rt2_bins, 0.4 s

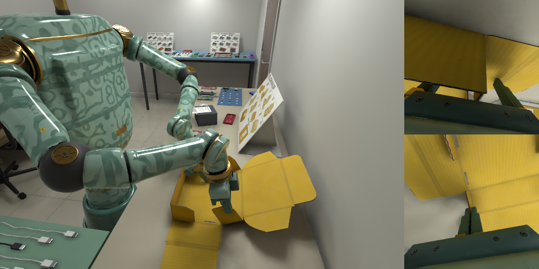R 575 -175 931, 24 3 -97, -11 99 0, 2. L 469 46 868, 51 5 -86, -10 100 0, 105. Base. Camera 611 -590 1416, -22 83 -51, 97 25 -1

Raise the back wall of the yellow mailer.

0 111 126 129 134 76 127 247 128 128 128 128 128 128 12 128 128 128
